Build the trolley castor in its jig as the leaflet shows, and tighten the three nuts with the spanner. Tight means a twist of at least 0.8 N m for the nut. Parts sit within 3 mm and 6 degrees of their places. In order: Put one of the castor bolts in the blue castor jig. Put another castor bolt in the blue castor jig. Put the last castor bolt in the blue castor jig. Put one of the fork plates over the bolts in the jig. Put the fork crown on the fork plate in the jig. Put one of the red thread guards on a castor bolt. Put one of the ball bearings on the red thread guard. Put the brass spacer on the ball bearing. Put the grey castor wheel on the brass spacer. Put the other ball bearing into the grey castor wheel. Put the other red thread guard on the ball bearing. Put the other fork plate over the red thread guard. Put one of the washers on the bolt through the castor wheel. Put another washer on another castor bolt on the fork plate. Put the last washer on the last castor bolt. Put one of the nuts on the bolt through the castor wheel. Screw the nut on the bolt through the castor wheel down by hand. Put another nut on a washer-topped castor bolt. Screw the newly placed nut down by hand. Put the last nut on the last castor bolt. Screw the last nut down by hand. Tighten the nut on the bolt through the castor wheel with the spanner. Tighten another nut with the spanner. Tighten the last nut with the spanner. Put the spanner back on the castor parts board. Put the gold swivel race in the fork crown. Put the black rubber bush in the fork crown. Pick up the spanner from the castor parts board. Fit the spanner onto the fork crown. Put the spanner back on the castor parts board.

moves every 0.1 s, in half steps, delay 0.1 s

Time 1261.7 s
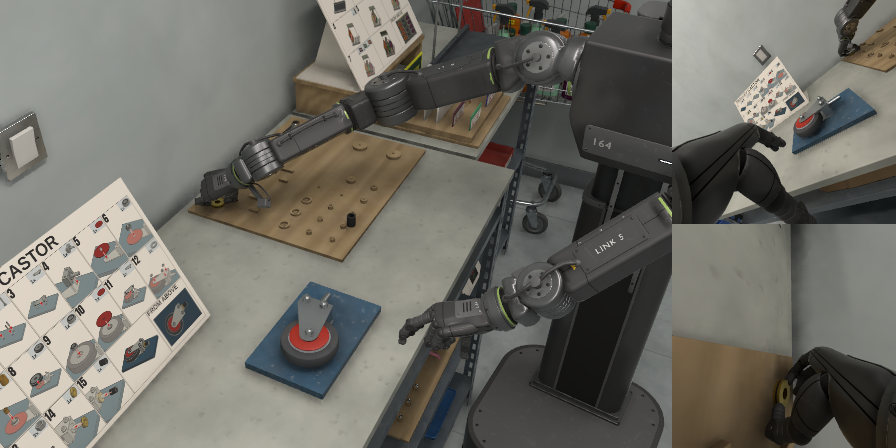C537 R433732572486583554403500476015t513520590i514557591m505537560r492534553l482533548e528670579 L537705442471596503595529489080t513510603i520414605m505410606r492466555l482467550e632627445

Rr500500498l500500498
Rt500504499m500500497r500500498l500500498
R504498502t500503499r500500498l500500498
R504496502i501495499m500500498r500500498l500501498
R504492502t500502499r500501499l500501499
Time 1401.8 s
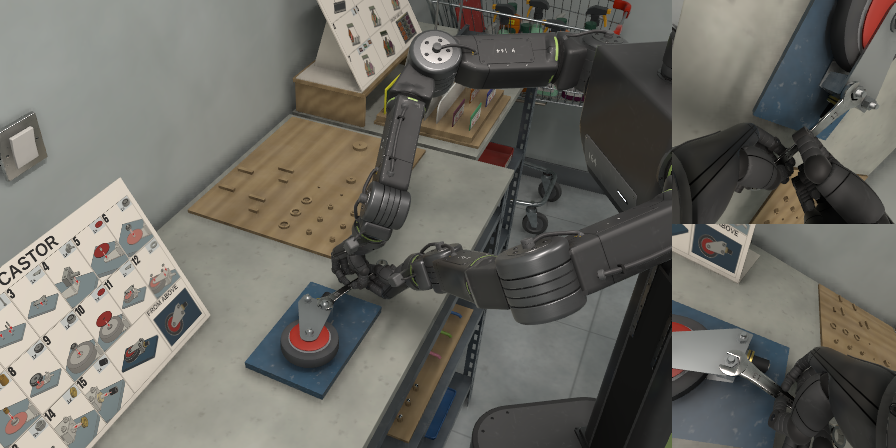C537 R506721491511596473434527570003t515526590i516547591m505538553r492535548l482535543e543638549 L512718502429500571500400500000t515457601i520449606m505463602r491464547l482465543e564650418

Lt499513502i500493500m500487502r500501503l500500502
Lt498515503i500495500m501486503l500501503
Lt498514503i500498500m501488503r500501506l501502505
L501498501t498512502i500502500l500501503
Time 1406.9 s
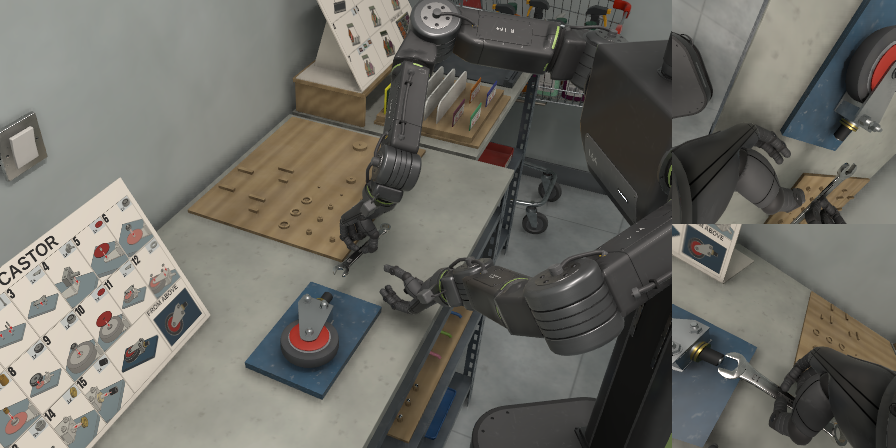C537 R511714510513596476424526560003t514527590i515547592m505538553r491536547l482535542e545629567 L523717491429500571500400500039t513487604i520435605m505435605r492467556l482467550e571649406

R527488594505458509500e539496607 L516478478
R524488599505456509500e548512615 L516476478500500500500
R518490602506456510500e562530624 L516474478
R509496601506456510500e569540618 L514472477
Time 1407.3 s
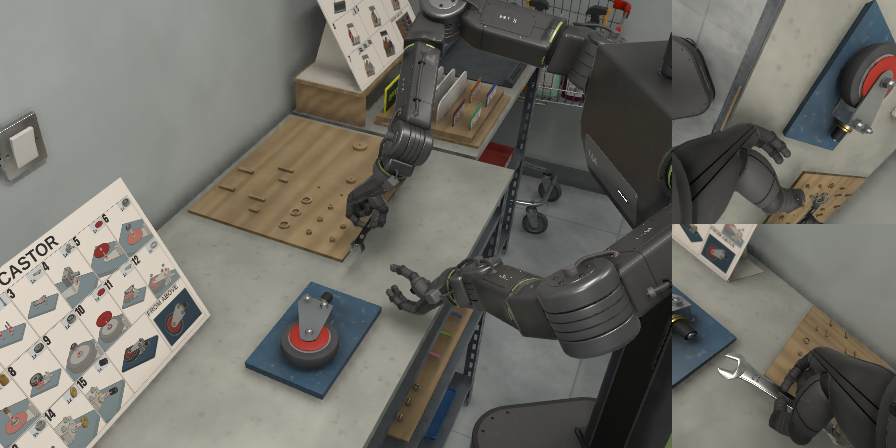C537 R515712527513598482410519539003t514527590i515547592m505538553r491536547l482535542e551628586 L525713487429500571500400500039t513487604i520435605m505435605r492467556l482467550e574646402

R499500602506456510500e576548607 L514472474
R491502601506456510500 L514470474
R487504603508456512500 L512470474
R482504604508456512500e578522570 L510468472
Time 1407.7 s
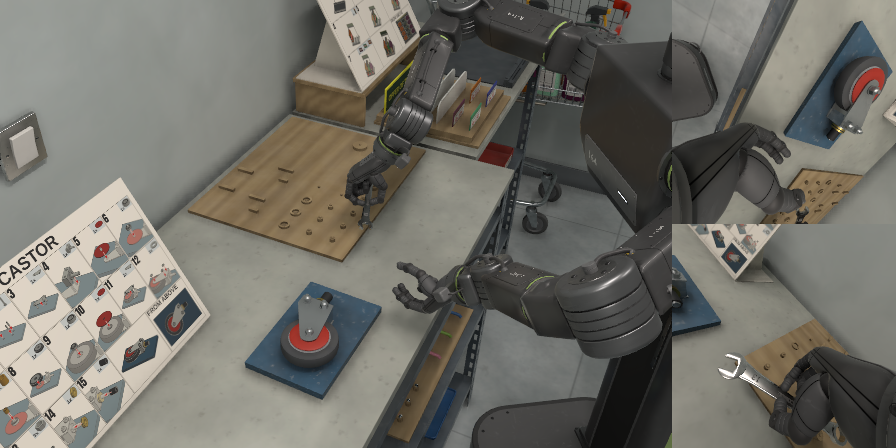C537 R514712545511599489402512513003t514527590i515547592m505538553r491536547l482535542e564635606 L528708483429500571500400500040t513487604i520435605m505435605r492467556l482467550e577642397

R481504605508456512500 L510466472
R481504605506456510500 L507466472
R482502604506456510500 L504466475
R485502598505458512500 L504468475
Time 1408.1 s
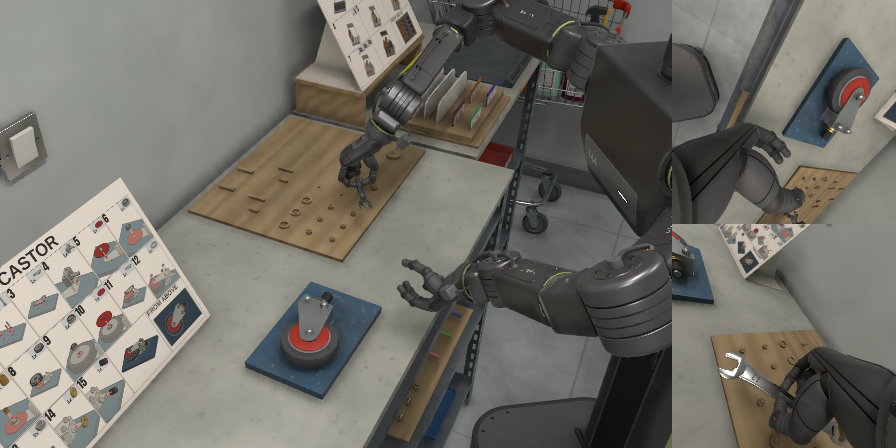C537 R510714564506600495401506486003t514527590i515547592m505538553r491536547l482535542e578638618 L529702478429500571500400500040t513487604i520435605m505435605r492467556l482467550e581636393

R487502591505462512500 L503470476e527482476
R487502579505468509500 L504472478
R487502567504476507500e523516511 L504474480e518492490
R491504553504486504500 L504478483e518482487
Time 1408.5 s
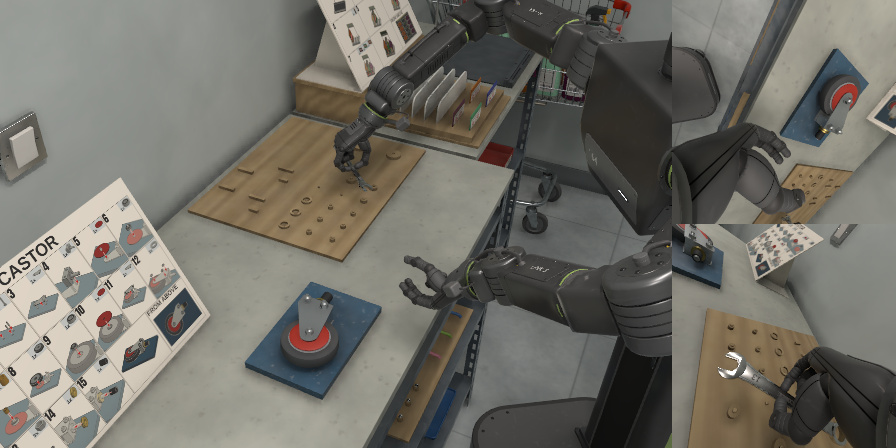C537 R507714580501600499406501465003t514527590i515547592m505538553r491536547l482535542e586638623 L530697474429500571500400500040t513487604i520435605m505435605r492467556l482467550e586632389

R495504542 L502482485
R497502527 L504488489
R499498511
hold
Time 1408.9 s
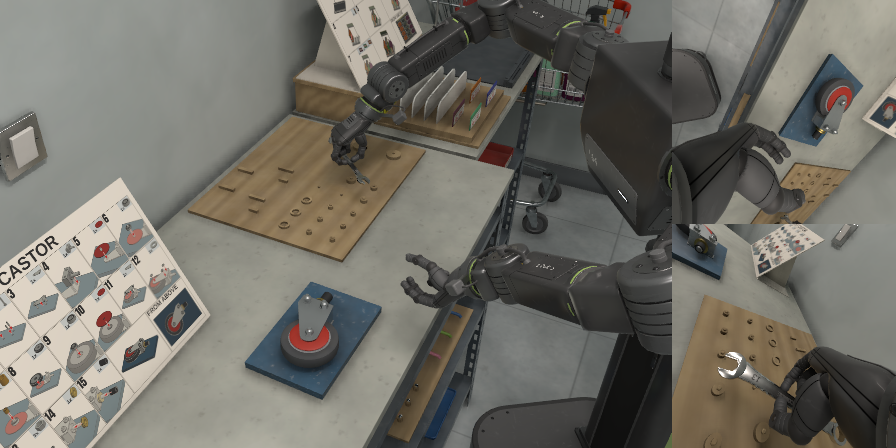C537 R505715587500600500408500461003t514527590i515547592m505538553r491536547l482535542e589641624 L530694472429500571500400500040t513487604i520435605m505435605r492467556l482467550e589630388

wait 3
R503498497 L503498497
hold
R503498495
hold
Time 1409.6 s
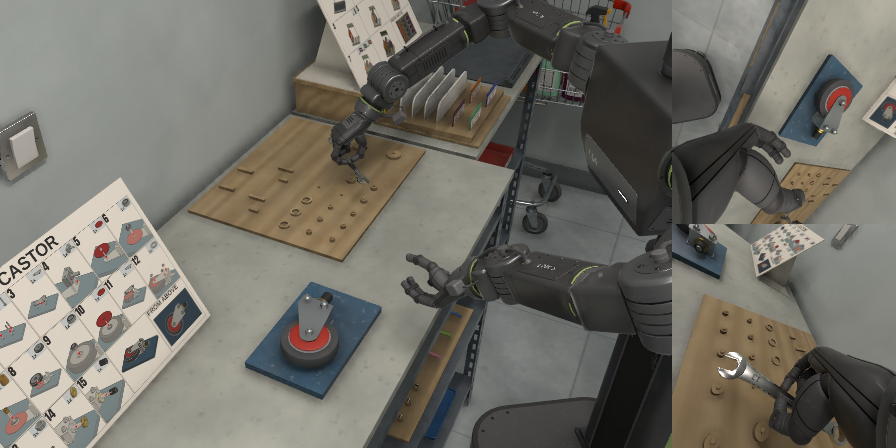C537 R505715587500600500408500461003t514527590i515547592m505538553r491536547l482535542e589641624 L530694472429500571500400500040t513487604i520435605m505435605r492467556l482467550e589629387

R503496497 L501500499
Rt502508495i501495497
hold
hold
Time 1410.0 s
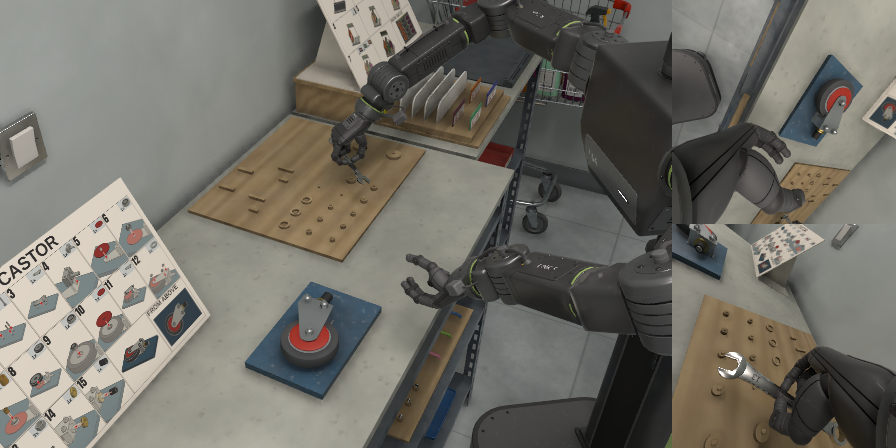C537 R505715587500600500408500461003t514527590i516547592m505538553r491536547l482535542e589641624 L530694472429500571500400500040t513487604i520435605m505435605r492467556l482467550e589629387

R503498500 B500500501
R504498502 B500499502
R505498503 B499499503
R505498506500502500500 B499499504
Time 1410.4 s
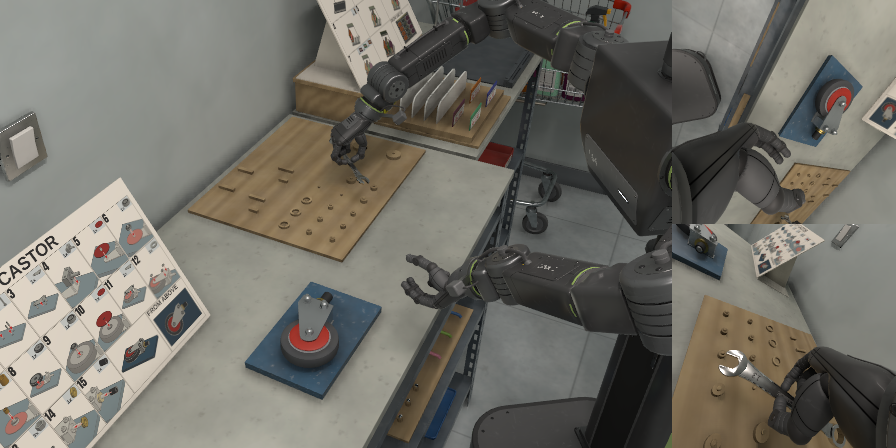C537 R505715587500600500408500461003t515527590i516547591m505538553r491536547l482535542e589641624 L530694471429500570500400500040t513487604i520435605m505435605r492467556l482467550e589629387

R508498509 B499499506
R508498509500504500500 B498498507
R509498510500504500500 B498498508
R512498513500504500500 B498498508
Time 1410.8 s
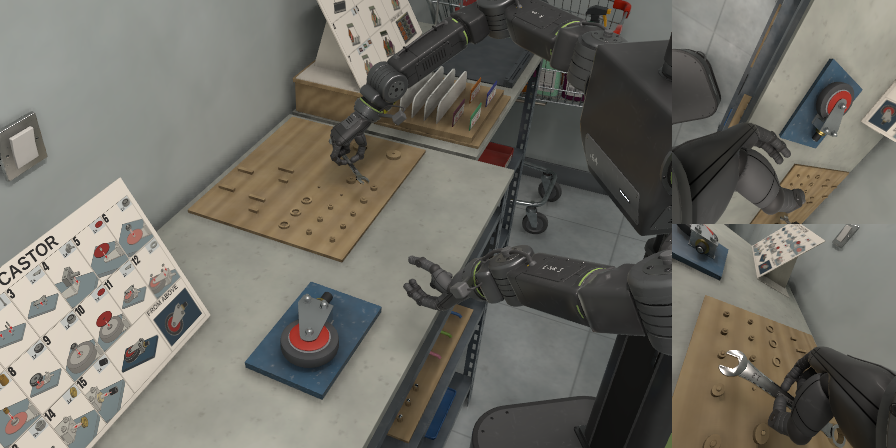C537 R505715586500600500408500460003t515527590i516547591m505538553r491536547l482535542e589642624 L531694470428500569500400500040t513487604i520435605m505435605r492467556l482467550e592629387

R513498515500504500500 B498497509
R513498515500504500500 B498497511
R513498518500506500500 B498497512
R514498519500506500500 B497497512
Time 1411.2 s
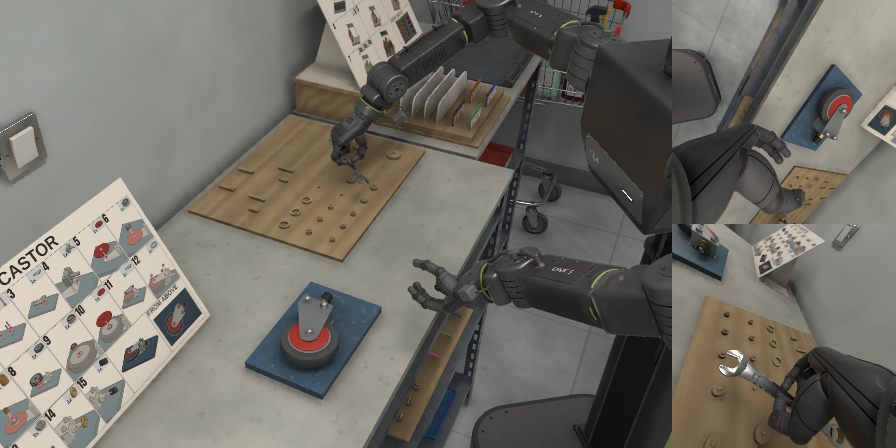C537 R505715586500600500408500460003t515527590i516547591m505538553r491536547l482535542e588642625 L533694468426500567500400500040t513487604i520435605m505435605r492467556l482467550e596629387

R514498519500506500500 B497496513
R517496522500508500500 B497496515
R518498524500508500500 B497496516
R518498524500508500500 B496495516
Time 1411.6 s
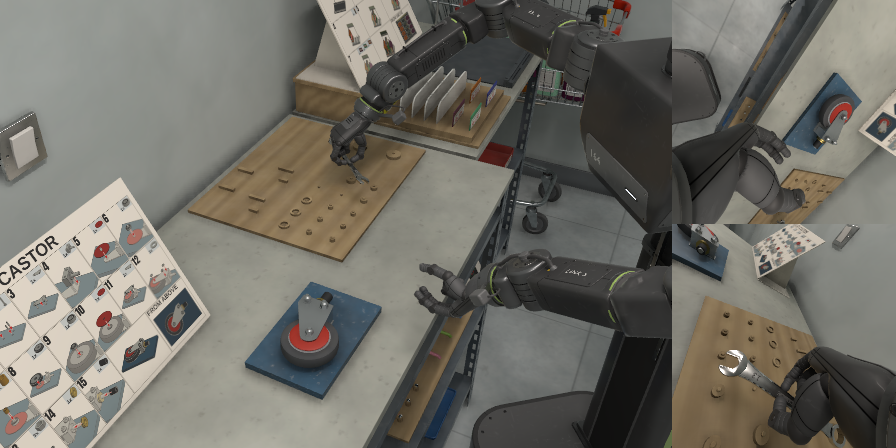C537 R505715586500600500408500460003t515527590i516547591m505538553r491536547l482535542e588642626 L535694465423500564500400500040t513487604i520435605m505435605r492467556l482467550e602629387

R520498525500508500500 B496495517
R519498528500508500500 B496495518
R521498530500510500500 B496495519
R521498530500510500500 B496495519
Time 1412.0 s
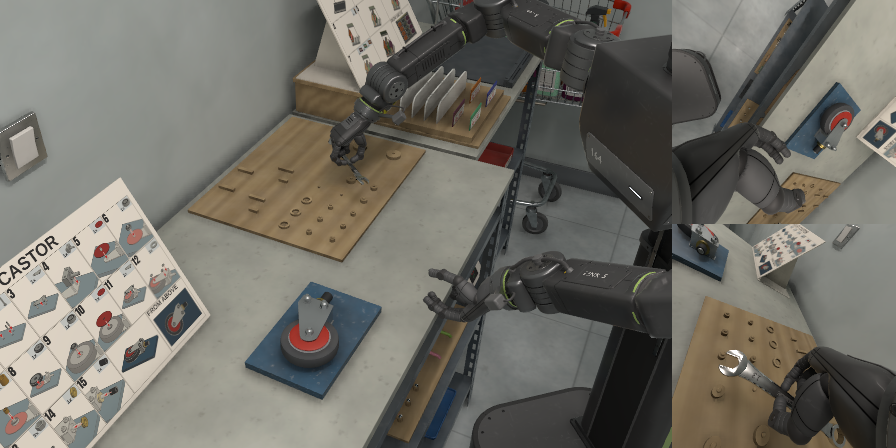C537 R505715586500600500408500460003t515527590i516547591m505538553r491536547l482535542e588642627 L539694462420500560500400500040t513487604i520435605m505435605r492467556l482467550e609629387

R522498531500510500500 B496495520
R523496533500510500500 B496494521
R523496533500510500500 B496494521
R525498534500510500500 B495494521
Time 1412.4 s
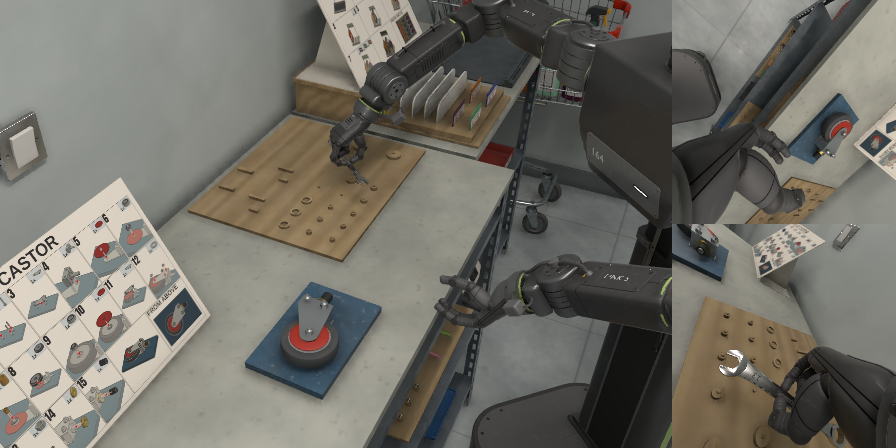C537 R505715586500600500408500460003t515527590i516547591m505538553r491536547l482535542e587643628 L543694458417500555500400500040t513487604i520435605m505435605r492467556l482467550e618629388

R525498534500510500500 B495494522
R526498536501510501500e535508509 B495494523
R526498536501512499500e536512511 B495494523
R525498537501512499500e537508512 B495493524
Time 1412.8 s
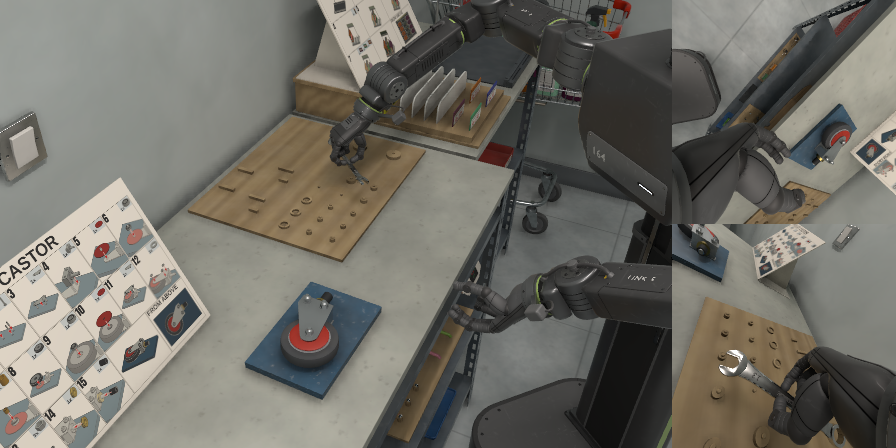C537 R505715586500600500409500460003t515527590i516547591m505538553r491536547l482535542e586643629 L548694455413500549500400500040t513487604i520435605m505435605r492467556l482467550e627629389

R526498538500512500500 B495493524
R526498538500512500500 B495494524
R529498539500512500500 B495494524
R529498539500512500500 B495493525
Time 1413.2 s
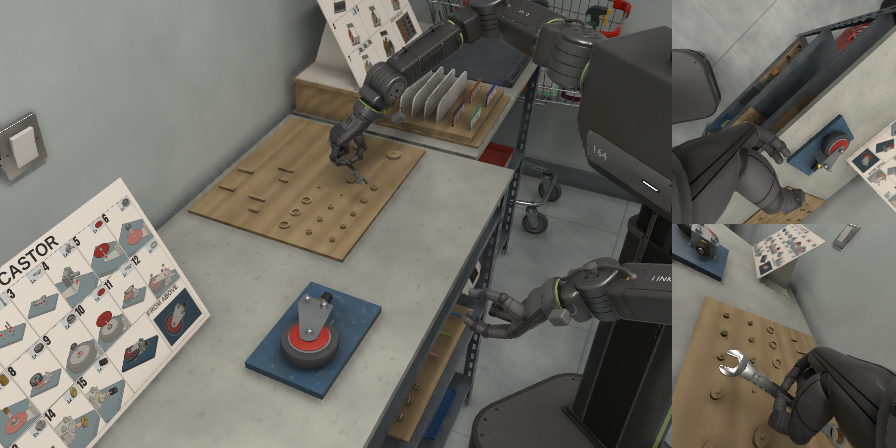C537 R505715586500600500408500460003t515527590i516547591m505538553r491536547l482535542e586644631 L553694451410500543500400500040t513487604i520435605m505435605r492467556l482467550e637629391

R527498540500512500500i501495499 B495493525
R527498540500512500500 B495493525
R527498540500512500500 B494493525
R527498540500512500500e540510510 B494493525
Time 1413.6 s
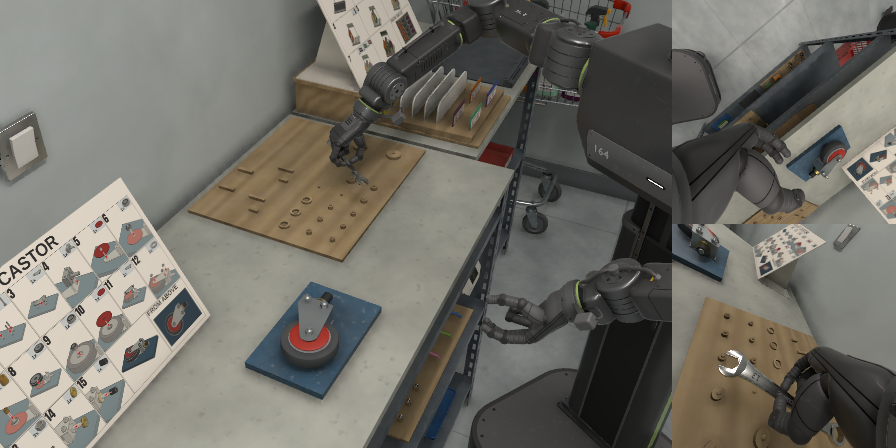C537 R505715585500600500409500460003t515527590i516547592m505538553r491536547l482535542e585645632 L559694447407500536500400500040t513487604i520435605m505435605r492467556l482467550e648629394

R527498540500512500500 B495493525
R527498537500512500500 B495493525
R526498538500512500500 B495494525
R527498540500512500500 B495494524
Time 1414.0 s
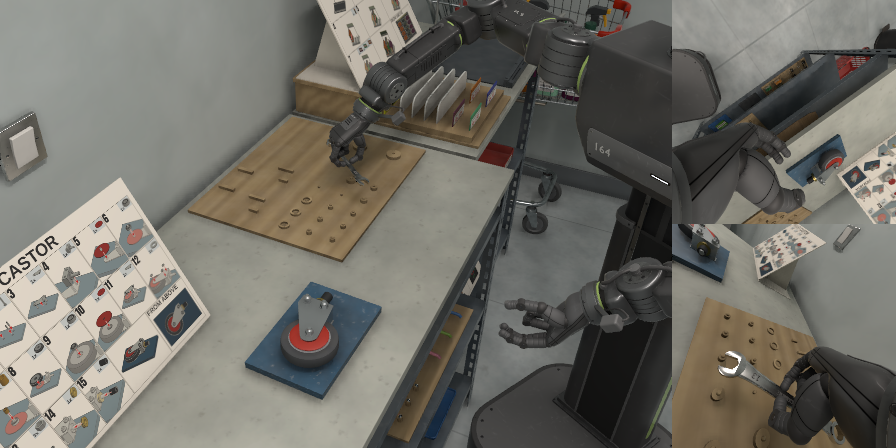C537 R505715585500600500409500459003t515527590i516548593m505538553r491536547l482535542e585646633 L566694444404500528500400500040t513487604i520435605m505435605r492467556l482467550e658629398

R527496540500512500500 B495493524
R527498537500512500500 B495493524
R526498538501512499500 L503498500 B495494524
R526498538501512499500 B495494523
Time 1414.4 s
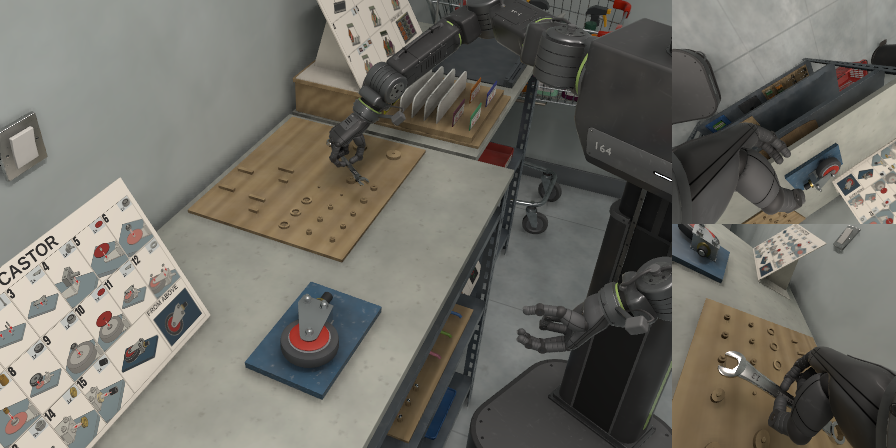C537 R505715585500600499409500459003t515527590i516548593m505538553r491536547l482535542e584646633 L572694442402500521500400500040t513487604i520435605m505435605r492467556l482467550e668629403

R525498537500512500500e539504508 B495493523
R525498534500510500500i501493496e539506508 B495494522
R523498535500510500500 B495494521
R523498535500510500500 B496494521
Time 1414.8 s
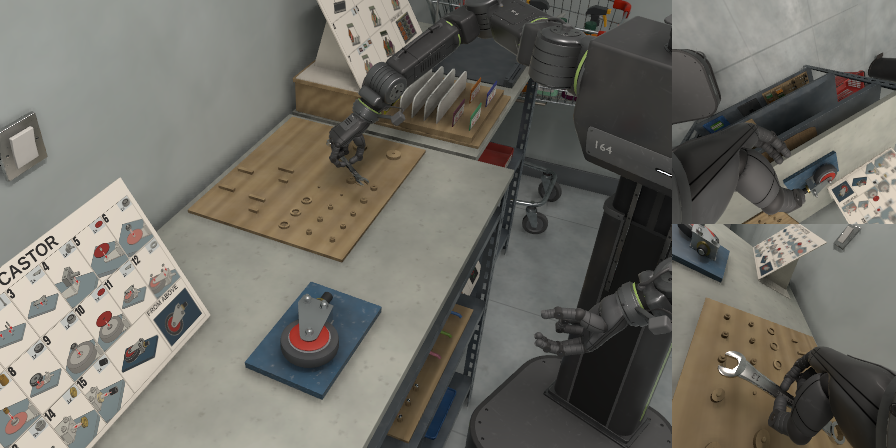C537 R505715585500600500409500459003t515527590i516548592m505538553r491536547l482535542e584646634 L579694440401500514500400500040t513487604i520435605m505435605r492467556l482467550e676629408

R522498534500510500500 B496494521
R522498531500510500500 B496495520
R522498531501510501500 B496495519
R522498531501510501500 B496495519
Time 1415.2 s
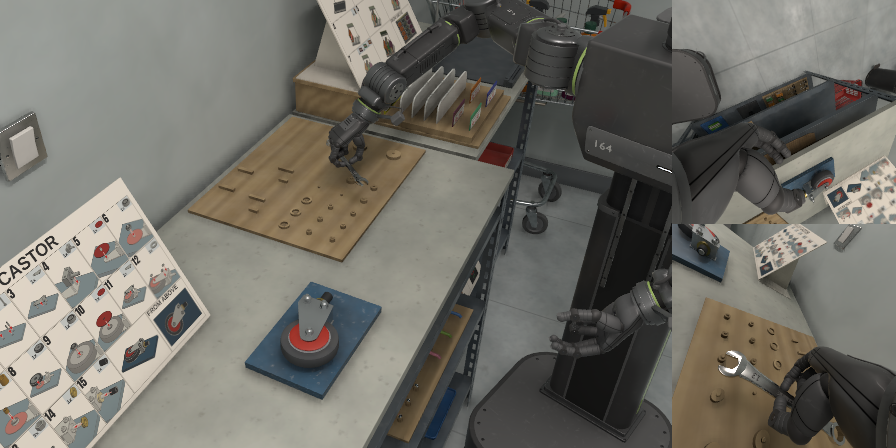C537 R504715585500600500409500459003t515527590i516547592m505538553r491536547l482535542e583646634 L584694439400500508500400500040t513487604i520435605m505435605r492467556l482467550e684629413

R521498530500508500500 B496495518
R519498528500508500500 B496495517
R518498527500508500500e532502506 B496496516
R518498527500508500500 B497496515
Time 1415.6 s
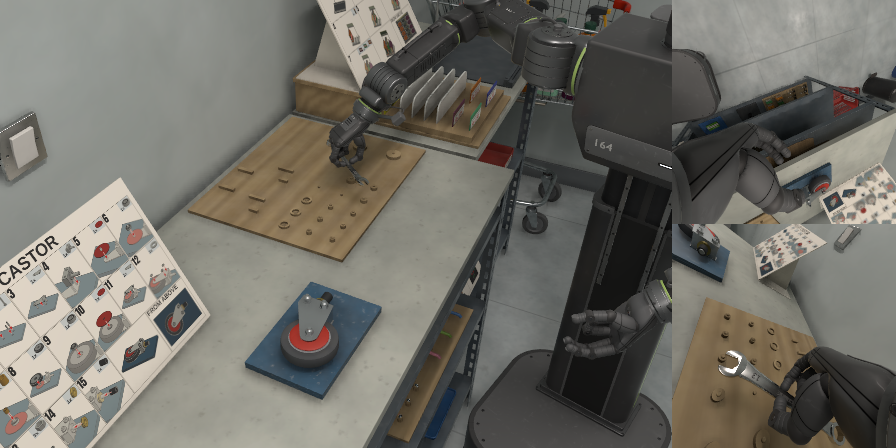C537 R504715585500600500409500459003t515527590i516547592m505538553r491536547l482535542e583645634 L589694438400500503500400500040t513487604i520435605m505435605r492467556l482467550e690629417

R517498525500508500500 B497496514
R514498522500506500500 B497496513
R514498522500506500500 B497497513
R514498519500506500500 B498497512
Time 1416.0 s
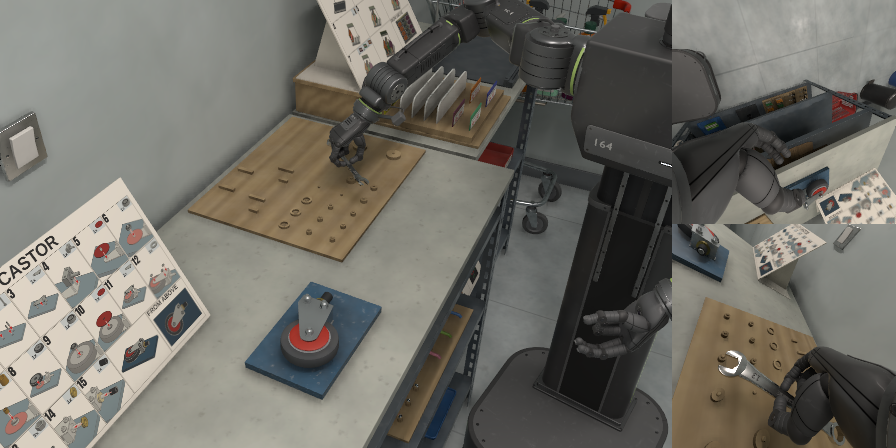C537 R505715585500600500409500460003t515527590i516547592m505538553r491536547l482535542e583645635 L593694437400500498500400500040t513487604i520435605m505435605r492467556l482467550e695629421

R515498516 B498497510
R513498515500504500500 B498497509
R510498515500504500500 B498498509
R509498513500504500500 B498498508
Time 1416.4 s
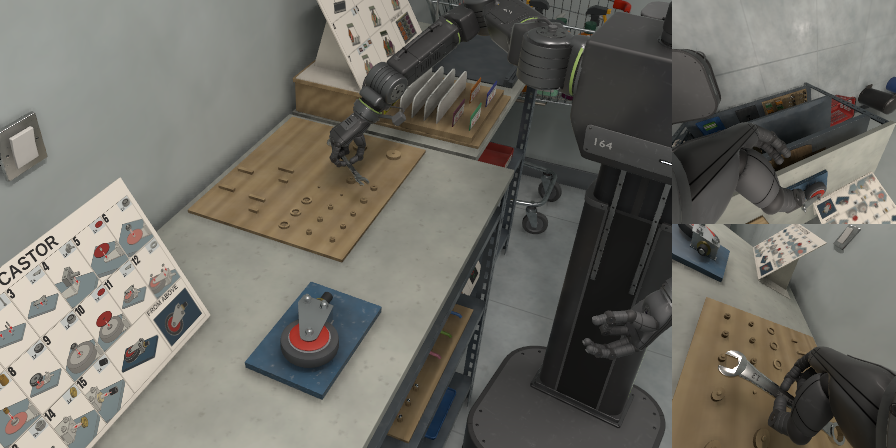C537 R505715585500600500409500459003t515527590i516547592m505538553r491536547l482535542e583644634 L596694437400500495500400500040t513487604i520435605m505435605r492467556l482467550e698629425

R508498512500504500500 B499498506
R508498509 B499499505
R507498507500502500500 B499499504
B499499503
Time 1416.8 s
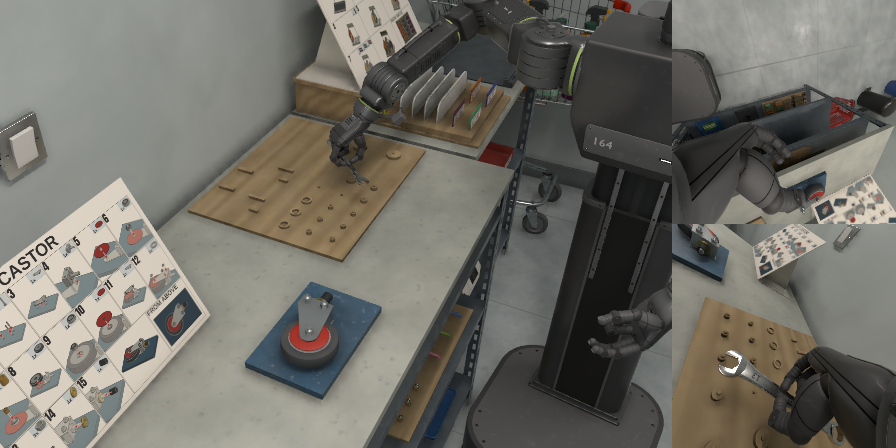C537 R505715585500600500408500460003t515527590i516547592m505538553r491536547l482535542e583644634 L598694437400500493500400500040t513487604i520435605m505435605r492467556l482467550e701629426

R504498504 B500499502
hold
hold
hold
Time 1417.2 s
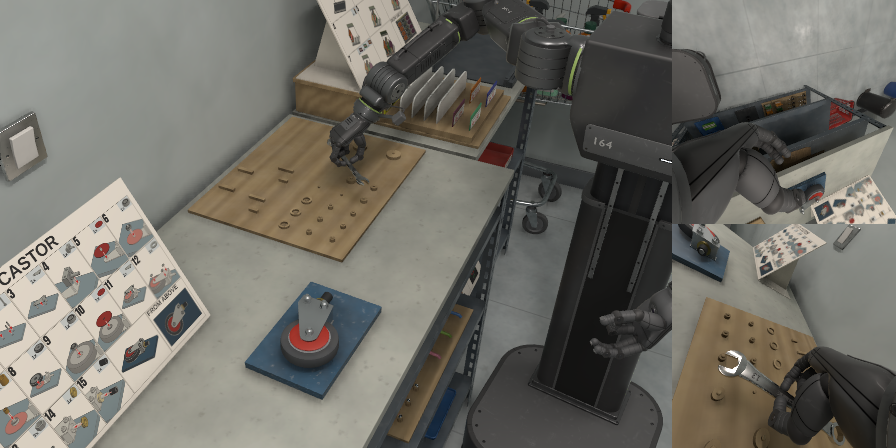C537 R505715585500600500409500459003t515527590i516547592m505538553r491536547l482535542e583644634 L599694437400500492500400500040t513487604i520435605m505435605r492467556l482467550e701629427

hold
R494498511500506500500e492486499
R486498523500510500500e486474499
R475498535500518500500e479472497
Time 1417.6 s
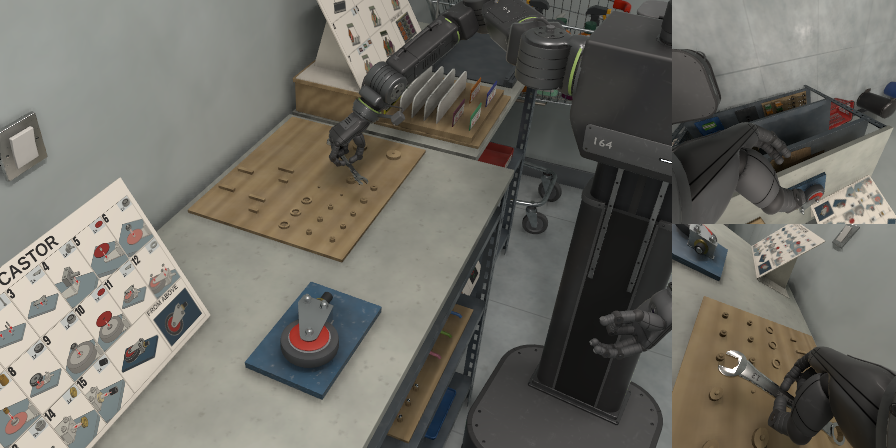C537 R504715586500600500408500461003t515527590i516547592m505538553r491536547l482535542e583643634 L599694437400500492500400500040t513487604i520435605m505435605r492467556l482467550e701629427

R469498543500522500500e480478496
R458500555500530500500e482490497
R452500566501534501500
R444500576501540501500
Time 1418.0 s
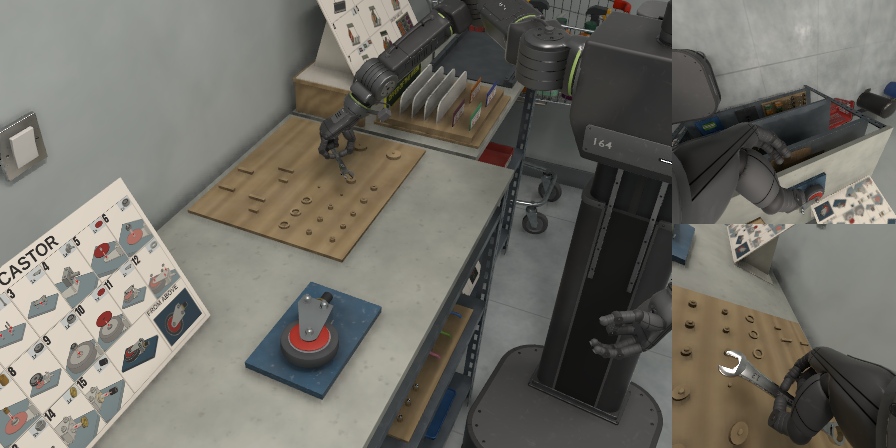C537 R498715594501600500403501475003t515527590i516547592m505538553r491536547l482535542e579639634 L599694437400500492500400500040t513487604i520435605m505435605r492467556l482467550e701629427

R440498583501542501500
R436496588501544501500t500508496
R436496591501546501500e471524491
R436496591501546501500
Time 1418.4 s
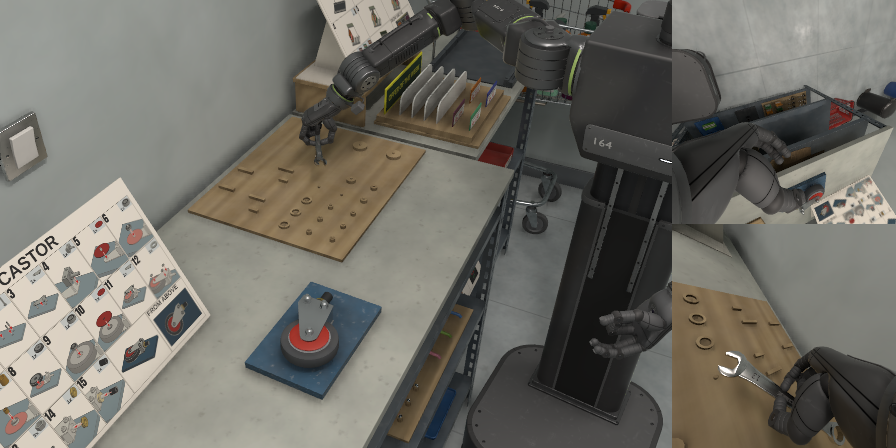C537 R486715609500600500400500500003t515527590i516547592m505538553r491536547l482535542e575641633 L599694437400500492500400500040t513487604i520435605m505435605r492467556l482467550e701629427

R436498588501546501500
R435502587501546501500
R438506584501546501500
R444512579501544501500
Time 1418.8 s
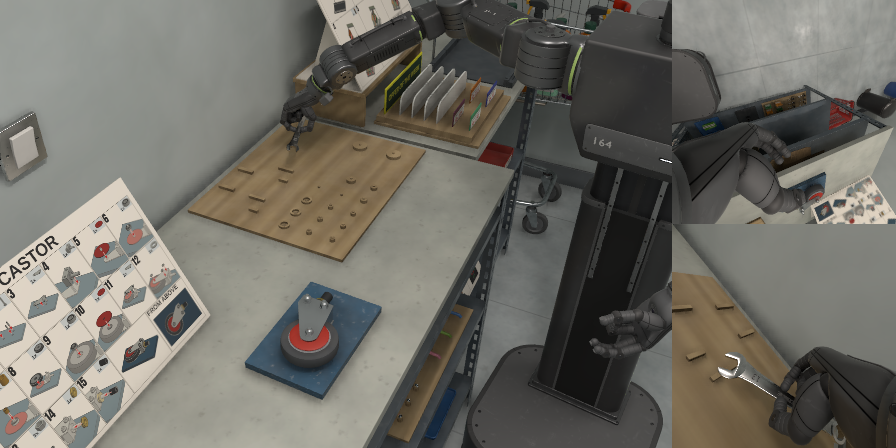C537 R475716624500600499404501528003t514527590i516547592m505538553r491536547l482535542e567644630 L599694437400500492500400500040t513487604i520435605m505435605r492467556l482467550e701629427

R452518572501538501500
R459520560501526501500
R467520550501514501500e461530473
R475520538e469532477
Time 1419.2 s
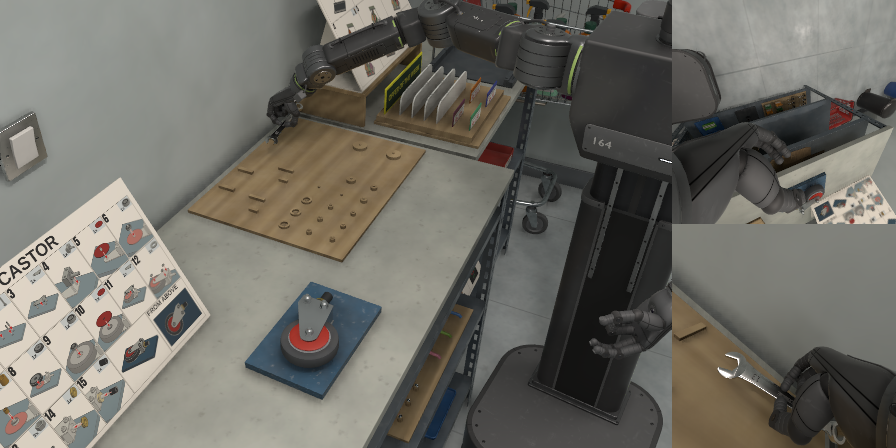C537 R466719636500600499412501547003t514527590i516547592m505538553r491536547l482535542e557647625 L599694437400500492500400500040t513487604i520435605m505435605r492467556l482467550e701629427

R481518530
R490510519
hold
hold
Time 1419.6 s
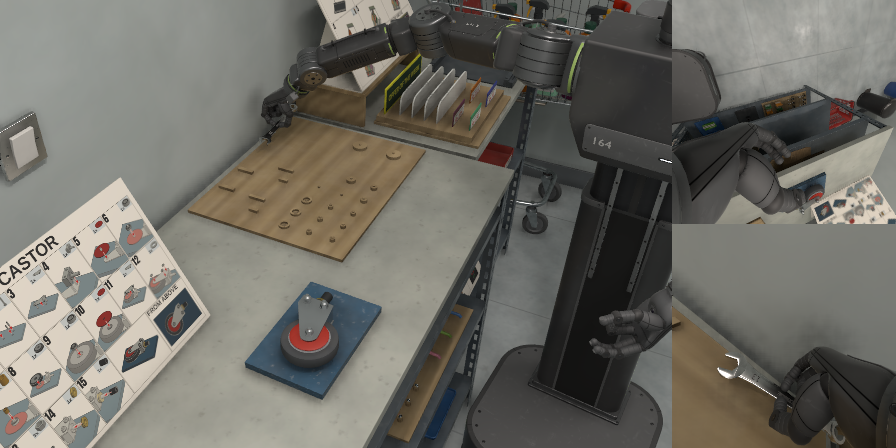C537 R462723641500600499412501548003t514527590i516547592m505538553r491536547l482535542e553652621 L599694437400500492500400500040t513487604i520435605m505435605r492467556l482467550e701629427

hold
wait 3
R503504497501502501500
R506512495
R506516495
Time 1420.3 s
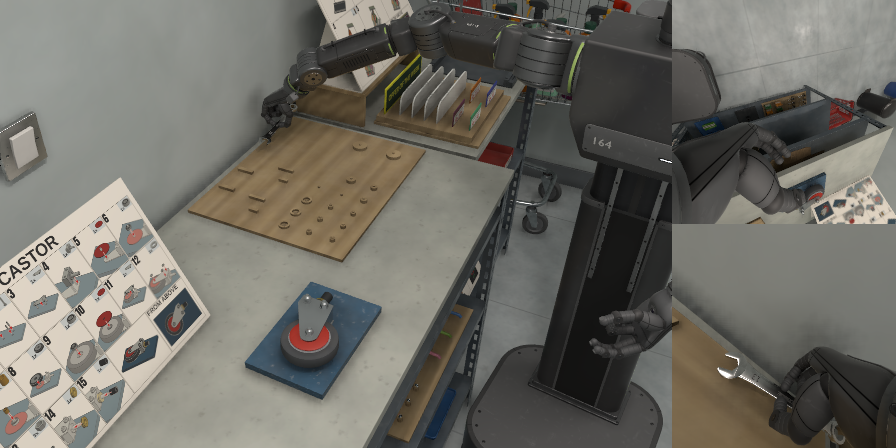C537 R462723641500600500412500548003t514527590i516547592m505538553r491536547l482535542e553652621 L599694437400500492500400500040t513487604i520435605m505435605r492467556l482467550e701629427

R506516495500500500500
hold
hold
hold
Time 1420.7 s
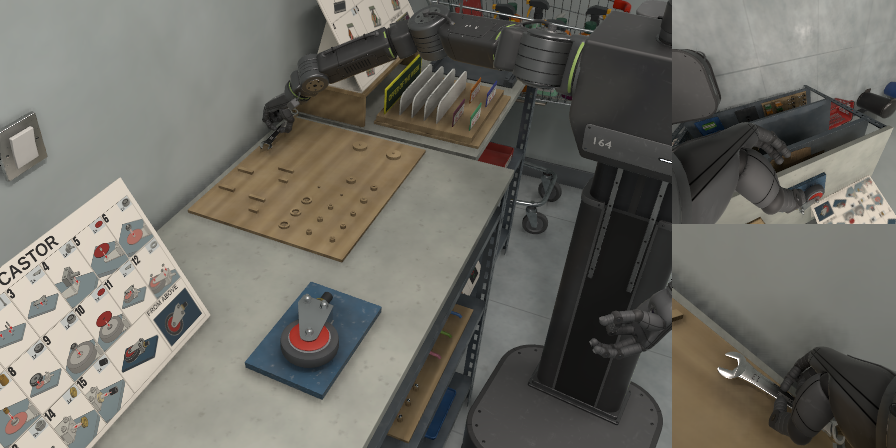C537 R463726640500600500413500549003t514527590i516547592m505538553r491536547l482535542e552653621 L599694437400500492500400500040t513487604i520435605m505435605r492467556l482467550e701629427

hold
R503500500
R503506500
R503508500
R503510500
